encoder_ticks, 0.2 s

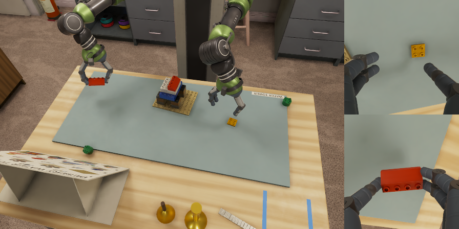R joints 25 -4 89 28 -99 36, 445 -325 106, 32 -8 -94, 39 -90 21, 57, tips 0 -37 145, 12 37 146, -12 37 147. L joints -12 -1 83 -39 -76 -95, 468 202 87, 0 -2 -100, 42 91 -2, 73, tips 0 46 145, 12 -44 146, -12 -44 147. Torso joints 769. Base. Camera 1065 198 816, -57 -20 -80, -24 97 -6
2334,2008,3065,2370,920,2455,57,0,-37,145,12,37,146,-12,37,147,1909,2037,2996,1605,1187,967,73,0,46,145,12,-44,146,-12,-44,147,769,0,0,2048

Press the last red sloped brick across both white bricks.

2271,1986,3104,2274,881,2301,42,0,-2,133,12,6,138,-12,6,138,1957,2076,2911,1585,1171,1058,72,0,45,145,12,-44,146,-12,-44,147,769,0,0,2048
